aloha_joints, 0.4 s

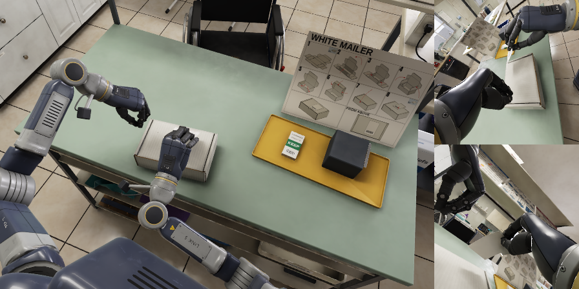R joints -31 30 -33 88 -80 -75 63, 537 62 1048, 87 -26 -42, 43 0 90, 0, tips 16 43 123, 21 51 125, 6 52 124, -11 43 119, -28 49 109. L joints 40 82 -62 60 103 -88 -55, 579 204 1024, 0 -7 -100, -26 96 -6, 0, tips 15 -41 124, 21 -51 126, 4 -51 125, -13 -51 121, -27 -53 109. Torso joints 549. Base. Camera 67 -50 1753, 54 2 -84, 10 -99 4
[0.701, 1.426, -1.074, 1.052, 1.791, -1.539, -0.958, 0.00, 0.015, -0.041, 0.124, 0.021, -0.051, 0.126, 0.004, -0.051, 0.125, -0.013, -0.051, 0.121, -0.027, -0.053, 0.109, -0.537, 0.519, -0.570, 1.541, -1.399, -1.314, 1.098, 0.00, 0.016, 0.043, 0.123, 0.021, 0.051, 0.125, 0.006, 0.052, 0.124, -0.011, 0.043, 0.119, -0.028, 0.049, 0.109, 0.549, 0.000, 0.000, 0.000]

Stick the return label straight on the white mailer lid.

[0.699, 1.427, -1.075, 1.058, 1.790, -1.536, -0.951, 0.00, 0.015, -0.044, 0.123, 0.021, -0.048, 0.125, 0.004, -0.050, 0.124, -0.013, -0.051, 0.121, -0.027, -0.053, 0.109, -0.533, 0.514, -0.570, 1.550, -1.400, -1.311, 1.096, 0.00, 0.020, 0.072, 0.107, 0.019, 0.027, 0.112, 0.005, 0.041, 0.118, -0.012, 0.043, 0.119, -0.028, 0.050, 0.109, 0.549, 0.015, 0.087, -0.105]
